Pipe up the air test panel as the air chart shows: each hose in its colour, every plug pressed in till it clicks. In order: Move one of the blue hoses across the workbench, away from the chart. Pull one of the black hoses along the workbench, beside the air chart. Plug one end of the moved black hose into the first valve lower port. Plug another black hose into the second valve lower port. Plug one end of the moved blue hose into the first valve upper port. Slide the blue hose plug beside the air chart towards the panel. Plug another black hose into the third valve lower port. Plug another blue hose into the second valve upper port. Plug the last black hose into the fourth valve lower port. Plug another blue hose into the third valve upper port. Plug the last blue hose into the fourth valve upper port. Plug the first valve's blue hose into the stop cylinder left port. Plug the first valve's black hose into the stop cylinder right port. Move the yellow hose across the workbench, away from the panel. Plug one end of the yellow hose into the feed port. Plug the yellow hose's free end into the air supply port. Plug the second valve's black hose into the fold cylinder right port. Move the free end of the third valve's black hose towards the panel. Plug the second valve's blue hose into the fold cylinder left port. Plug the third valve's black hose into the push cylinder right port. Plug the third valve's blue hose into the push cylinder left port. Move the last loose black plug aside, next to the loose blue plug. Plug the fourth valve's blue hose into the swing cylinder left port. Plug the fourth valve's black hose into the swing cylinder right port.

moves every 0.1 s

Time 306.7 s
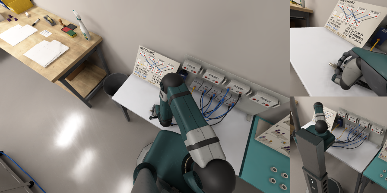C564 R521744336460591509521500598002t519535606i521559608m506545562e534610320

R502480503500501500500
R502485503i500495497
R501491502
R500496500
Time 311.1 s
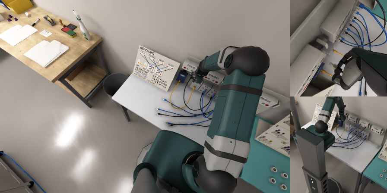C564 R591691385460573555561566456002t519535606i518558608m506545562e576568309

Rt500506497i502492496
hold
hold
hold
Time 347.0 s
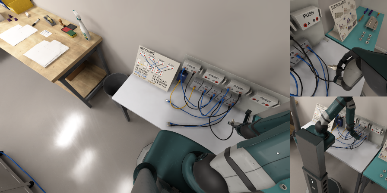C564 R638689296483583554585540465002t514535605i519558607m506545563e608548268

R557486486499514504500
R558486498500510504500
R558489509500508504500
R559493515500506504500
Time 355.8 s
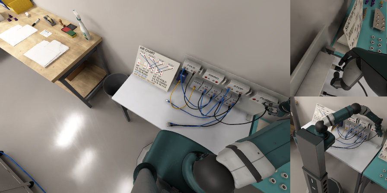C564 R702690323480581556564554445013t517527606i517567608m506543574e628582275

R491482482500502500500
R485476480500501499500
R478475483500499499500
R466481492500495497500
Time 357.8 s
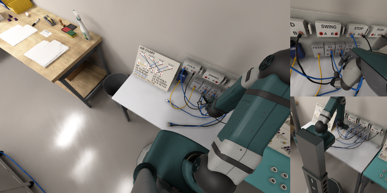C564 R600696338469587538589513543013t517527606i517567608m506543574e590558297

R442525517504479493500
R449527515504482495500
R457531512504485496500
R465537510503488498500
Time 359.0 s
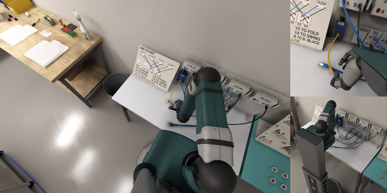C564 R563737348463588530563500577013t517527606i517567608m506543574e568605323

hold
R500500500
hold
R500500501500499499500t501501500i500499500
R498500503499497498500
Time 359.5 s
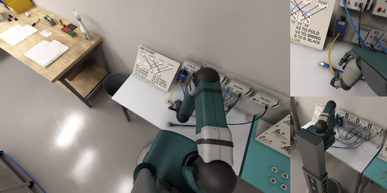C564 R562738348464588530563500578013t517527606i517566608m506543574e568606323

R496501507498495496500
R493503513496491494500
R491504517495488492500
R491504518495486491500
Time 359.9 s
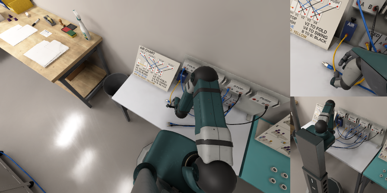C564 R560739354469593520551499586012t518528606i517566608m506543574e565604323

R491504517495486491500
R491505516495487492500
R492506514496489493500
R494510510497492495500
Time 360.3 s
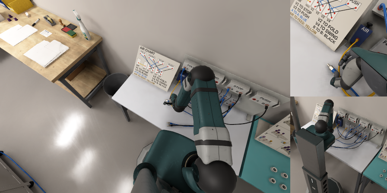C564 R556742360478597509535499594012t518528606i517566608m506543574e562604323

R497514505t500504500i501495500
R499513502
R499509499500500500500t500504500
R498504497500499500500t500501499i500498499
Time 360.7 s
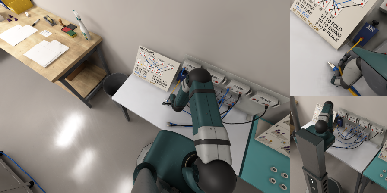C564 R556746361478597508533500594007t518531607i518563608m506543574e561608324

R496503493t500502498i500497498m500500498
R494502490500498500500t500502499i500496498m500500497
R492501488m500500497
R491500489500498500500t500502500i500496499m500500497
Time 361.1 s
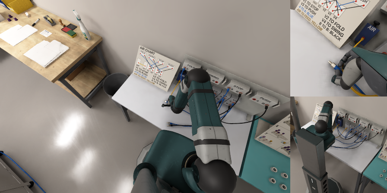C564 R553747357479597507531500595004t518533605i518560607m507543571e560608324

R491501489500498500500m500500497
R492500489500498500500t500499501i500502501m500500502
R492500489i499503502m500500506
R492500490500498500500
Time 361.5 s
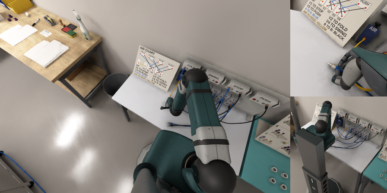C564 R550747352478597507528500596005t518533606i518562608m507543574e557608324

R492501491m500500502
R494503493500501502500
R497504496501505505500i500499500
R499503498503510509500
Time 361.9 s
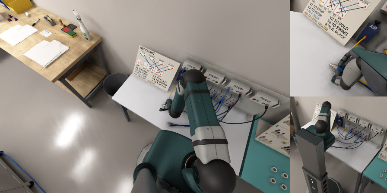C564 R548748350474596509532500595005t518532606i518562608m507543574e555610324

R500501499505514512500
R500501499505514512500i500499499
R500501499505511510500t500497500i500502499
R501501499503506506500
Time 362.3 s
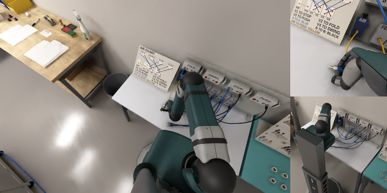C564 R547748350463591520547500588006t518532606i518562608m507543574e556614324

R501502500t500498500
R500503501
R500503500500500500500t500505500i500496500
hold
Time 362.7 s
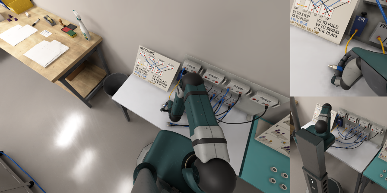C564 R547748350462590522549500587006t518532606i518562607m507543574e556615324

Ri501496500
Rt500500499
Rt500506497i501493497m500500498
R500502500t501512493i502488493m500500497
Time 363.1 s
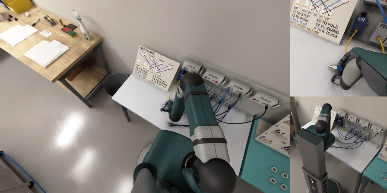C564 R548749350462590522549500587003t518533606i518560607m507543573e556615324

Rt501514493i502486493m500500497
Rt501514493m500500497
R500500500m500500497
Rm500500497
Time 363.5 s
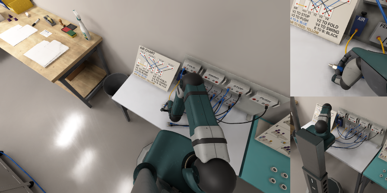C564 R548749350462590522549500587002t518534606i519558606m507543569e556615324

Rm500500497
Rt501512493i502490495m500500497
Rt501513492i502488494m500500497
R500501500501501501500m500500497
R500501500503504504500t501510495i502492496m500501498
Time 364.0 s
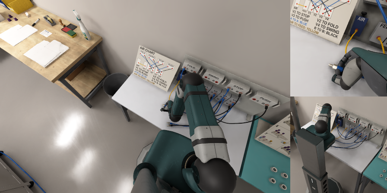C564 R547749350461590522550500587002t518534606i518558606m507543565e556616324

R500501499504507507500t500507496i501494497m500501498
R500502499505508508500t500509496i501492497m500501499
R500502499506508508500t501511494i501491496m500501499
R501501500504505506500t501512493i502490495
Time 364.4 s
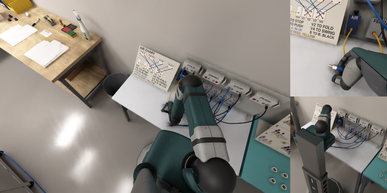C564 R547748351455583532558500581002t518534606i518558606m507545563e556620323

R501500500t502514493i503488494
R501495498
R501489495500500500500t501510495i499492497
R502479489499500500500t502505497i493497499
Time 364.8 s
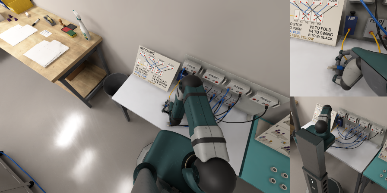C564 R547746349454582534560500580001t516535606i525557606m507545562e557618323

R503471481496500499500
R505465472492500499500t503506497
R508463466489501499500t502508495i501494497
R517463466488505500500t501510495i501492497
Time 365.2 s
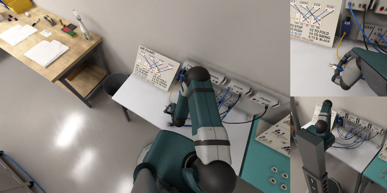C564 R550733338455586526561507579003t519534606i519558606m507545562e559602323

R527465469489510502500t501511494i502491496
R536468475491516504500t501512493i502490495
R543470480494519505500t502514492i502489494
R549470482495522505500
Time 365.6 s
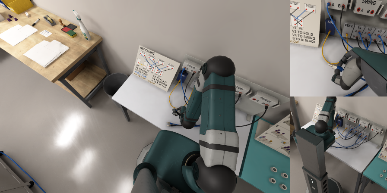C564 R564719327456586525575520563002t519534606i519558606m507545562e571585318

R553469482495524505500t502515492i503488494
R555469481496525506500
R555471480496525506500i500487493
R556474478497526505500
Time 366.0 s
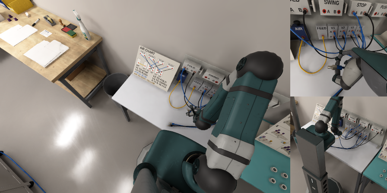C564 R585706320460585535590530532001t517535606i526557606m507545562e588568305

R557476477497526505500
R556479473497526505500
R556481470498526505500
R554483467498526505500
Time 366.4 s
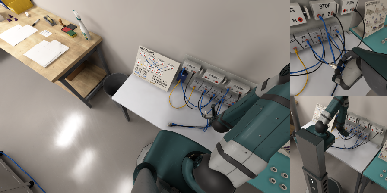C564 R607697311468583546593538497002t518535606i520558607m507545562e600556288

R554483465498526506500
R554482467498524506500
R555481472499522505500
R555481485499518505500
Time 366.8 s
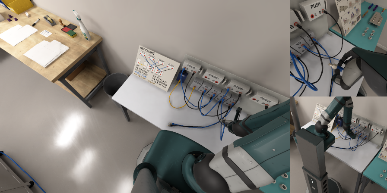C564 R629689299478581554582545465002t518535606i519558607m507545562e605548271

R555481500499513505500
R556484514499509505500
R556489522499507504500
R553497525500505503500
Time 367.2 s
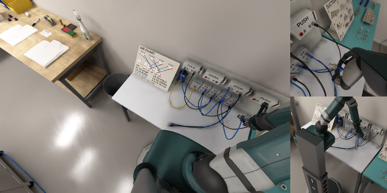C564 R652683304481581556573550453002t518535606i519558607m507545562e607547267

R549505525500505503500
R546511525500504503500
R543514526500503502500
R535513527500501501500
